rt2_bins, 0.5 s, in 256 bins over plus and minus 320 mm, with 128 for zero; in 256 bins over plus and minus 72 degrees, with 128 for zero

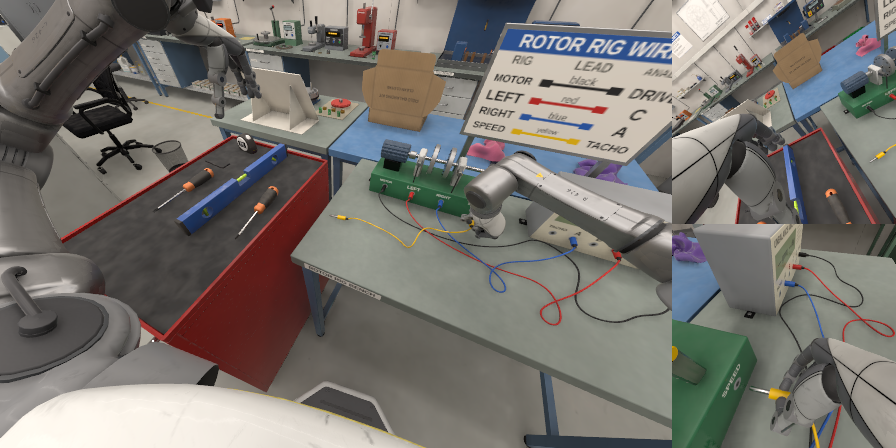R 702 -253 43, 51 23 -83, -20 -91 -37, 0, tips 18 39 121, 20 61 123, 7 49 67, -11 47 60. L 570 362 388, 0 0 -100, -100 0 0, 104, tips 9 10 133, 25 -112 135, 6 -113 135, -11 -113 131. Base. Camera 133 23 566, 65 19 -74, 28 -96 0

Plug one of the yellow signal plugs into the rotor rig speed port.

0 128 128 128 128 128 128 255 128 123 130 127 133 132 128 128 128 128 129 128 128 128 128 128 128 128 0 128 128 128 128 128 128 128 128 128 128 128 128 128 128 128
